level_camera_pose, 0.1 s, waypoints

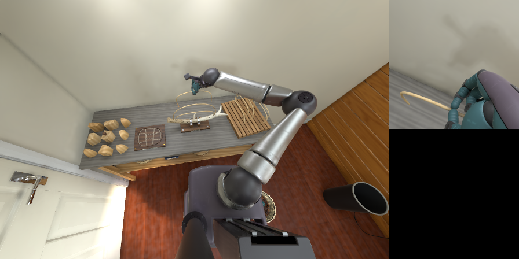R -12 579 600, -28 96 -1, -13 -2 99, 0, tips 18 37 107, 19 51 109, 7 44 64, -10 42 57, -21 40 52. Base. Head 0 60. Camera 865, 0 87 50, 100 0 0
R497645400472596499487498599000t500500500i500500500m500500500r500500500l500500500 B500500500 E500500

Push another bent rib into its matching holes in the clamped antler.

R498647398470591472484524596000t500505498i501494497r500501499 B501500500 E499497
